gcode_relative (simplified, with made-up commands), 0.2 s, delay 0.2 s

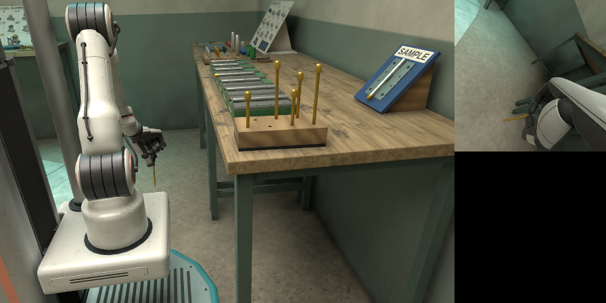R 118 542 485, 31 -5 -95, 15 99 0, 0, tips 25 52 155, 26 79 157, 9 62 96, -14 59 85, -30 57 77. Base. Camera 244 -710 1118, 13 89 -43, 99 -16 -2

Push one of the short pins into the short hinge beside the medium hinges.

G91 G1 X-0.6 Y0.0 Z18.0 A0.0 B0.0 C0.0 S0.3
